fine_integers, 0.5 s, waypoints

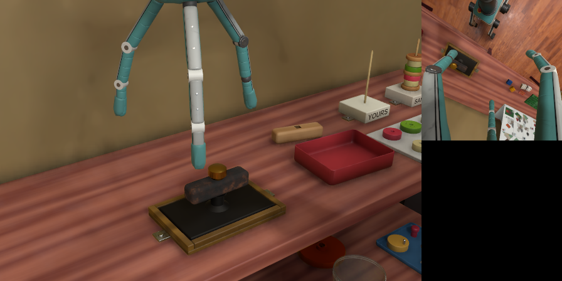R 352 246 273, 0 0 -100, 0 100 0, 175, tips 0 -96 200, 83 48 200, -83 48 200. Camera -106 564 526, 71 -54 -45, -61 -79 0
35198,24626,27346,3,-31400,-9,17490,0,-9617,19958,8319,4795,19963,-8318,4796,19963

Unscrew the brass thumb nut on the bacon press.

35966,23819,26647,-2597,-31279,-26,15406,0,-8251,19968,7183,4115,19976,-7182,4115,19976
